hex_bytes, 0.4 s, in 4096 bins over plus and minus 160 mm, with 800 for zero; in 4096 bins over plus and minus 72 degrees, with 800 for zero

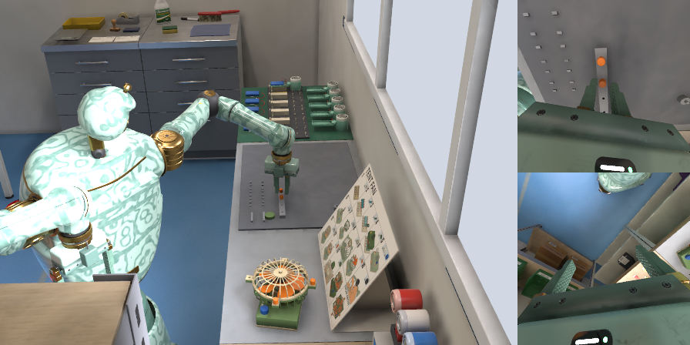R -406 835 965, 0 100 0, 63 0 78, 110. L 45 1059 1690, 0 100 1, 96 1 -27, 24. Base. Camera 1113, -2 50 86, 100 3 0

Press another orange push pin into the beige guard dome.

8008008008008008000007FD7E88CA7F18007F7C80800800800
